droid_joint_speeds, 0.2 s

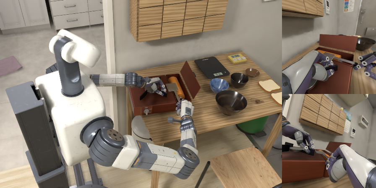R joints 57 18 -90 61 -143 -24 -128, 639 92 68, 17 80 -57, 62 36 70, 0, tips 21 44 81, 17 47 124, 6 43 74, -10 40 66, -22 39 60. L joints 21 42 -35 109 11 -50 84, 608 201 88, 40 -45 -80, -89 -41 -21, 0, tips 19 -38 124, 29 -54 126, 6 -52 126, -10 -43 56, -22 -42 51. Torso joints 635. Base. Camera -155 -775 1177, 40 63 -67, 86 -52 2

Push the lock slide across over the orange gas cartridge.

[0.13, -0.10, -0.16, -0.32, -0.04, -0.20, 0.24, 1.00, 0.000, 0.000, 0.000, 0.000, 0.000, 0.000, 0.000, 0.000, 0.000, 0.000, 0.000, 0.000, 0.000, 0.000, 0.000, 0.00, 0.00, 0.00, 0.00, 0.00, 0.00, 0.00, 1.00, 0.000, 0.000, 0.000, 0.000, 0.000, 0.000, 0.000, 0.000, 0.000, 0.000, 0.000, 0.000, 0.000, 0.000, 0.000, 0.000, 0.000, 0.000, 0.00]
